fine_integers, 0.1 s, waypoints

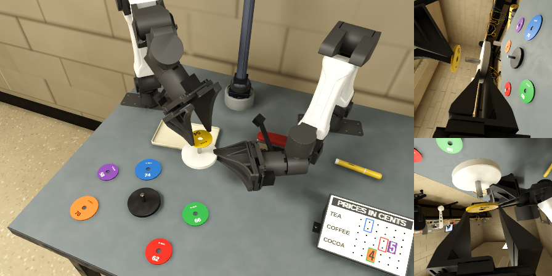R 379 -55 209, 38 64 -67, -87 50 -1, 53. L 370 -12 144, 29 -96 1, 1 -1 -100, 12. Camera 854 60 711, -68 -14 -72, -19 98 -1
37872,-5517,20873,-11874,20395,5120,5280,36997,-1181,14351,-3047,20468,-20737,1172

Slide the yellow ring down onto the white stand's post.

37835,-5680,19937,-12208,20320,4984,4966,36987,-1140,14325,-3039,20551,-20808,164
